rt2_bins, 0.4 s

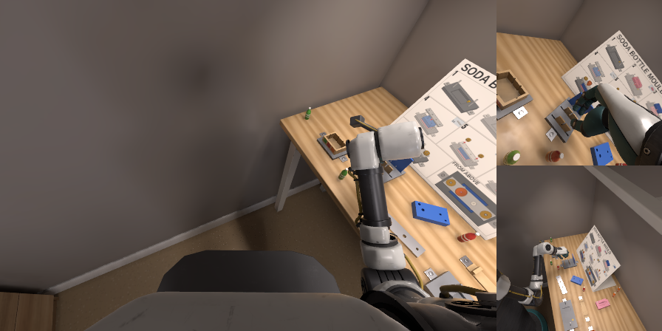R 438 -406 97, 4 -16 -99, 68 -72 15, 14, tips 15 32 125, 24 62 125, 6 61 125, -10 40 67, -21 39 60. Base. Camera 63 -4 615, 55 1 -84, 1 -100 0

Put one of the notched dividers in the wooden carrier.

0 127 127 110 143 121 73 219 128 128 128 128 128 128 128 128 128 128 128 128 128 128 128 128 128 128
